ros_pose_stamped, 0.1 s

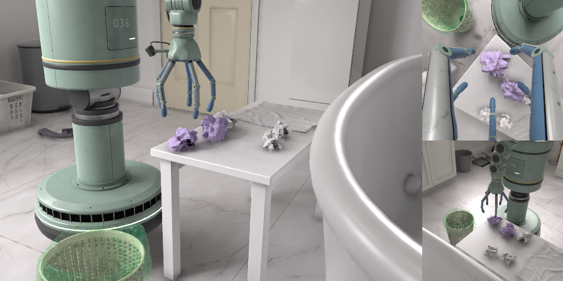R 343 7 568, 0 -1 -100, 23 97 -1, 129, tips 0 -71 191, 67 -22 191, 42 58 191, -41 57 191, -67 -22 191. Camera 985 -906 856, -49 81 -32, 85 52 1
pose: {position: {x: 0.3426, y: 0.0070, z: 0.5680}, orientation: {x: 0.113, y: 0.994, z: -0.003, w: 0.000}}
gripper: {position: 0.1291}
thumb: {thumb_x: 0.0000, thumb_y: -0.0706, thumb_z: 0.1914}
index: {index_x: 0.0673, index_y: -0.0219, index_z: 0.1915}
middle: {middle_x: 0.0418, middle_y: 0.0575, middle_z: 0.1911}
ring: {ring_x: -0.0414, ring_y: 0.0570, ring_z: 0.1911}
little: {little_x: -0.0675, little_y: -0.0219, little_z: 0.1911}

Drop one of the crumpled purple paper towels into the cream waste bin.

pose: {position: {x: 0.3389, y: 0.0029, z: 0.5430}, orientation: {x: 0.113, y: 0.994, z: -0.002, w: -0.004}}
gripper: {position: 0.1139}
thumb: {thumb_x: 0.0000, thumb_y: -0.0616, thumb_z: 0.1924}
index: {index_x: 0.0593, index_y: -0.0189, index_z: 0.1925}
middle: {middle_x: 0.0358, middle_y: 0.0495, middle_z: 0.1921}
ring: {ring_x: -0.0354, ring_y: 0.0490, ring_z: 0.1921}
little: {little_x: -0.0585, little_y: -0.0189, little_z: 0.1921}
